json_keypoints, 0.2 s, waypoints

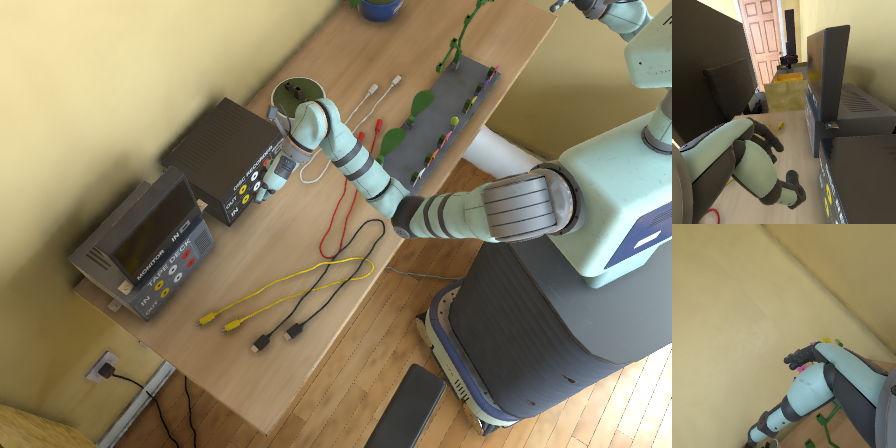R 489 -128 325, 7 99 12, 98 -9 19, 81, tips 13 -10 103, 18 89 104, 3 90 105. L 412 586 146, 36 48 -80, 80 -60 0, 18, tips 14 -18 91, 14 -61 92, 5 -36 62. Base. Camera -211 701 1182, 41 -20 -89, -44 -90 0
{"right": {"points": [481.2, -246.5, 310.8, 439.9, -123.2, 315.6, 538.4, -132.0, 334.4], "thumb": [12.6, -10.3, 103.3], "index": [17.8, 89.0, 104.3], "middle": [3.4, 89.6, 105.3]}, "left": {"points": [369.3, 527.9, 242.2, 427.7, 574.3, 146.2, 397.0, 597.2, 146.3], "thumb": [13.8, -17.8, 90.8], "index": [13.7, -61.1, 92.1], "middle": [5.3, -36.3, 62.0]}, "base": [0.0, 0.0, 0.000]}

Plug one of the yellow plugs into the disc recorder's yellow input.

{"right": {"points": [481.2, -246.1, 310.8, 440.0, -122.8, 315.6, 538.4, -131.7, 334.5]}, "left": {"points": [336.8, 559.4, 228.1, 390.9, 611.8, 132.7, 357.7, 631.9, 132.9], "thumb": [13.2, -17.1, 90.6], "index": [13.4, -61.8, 92.0], "middle": [5.3, -36.3, 62.1]}, "base": [-0.1, 0.1, 0.000]}
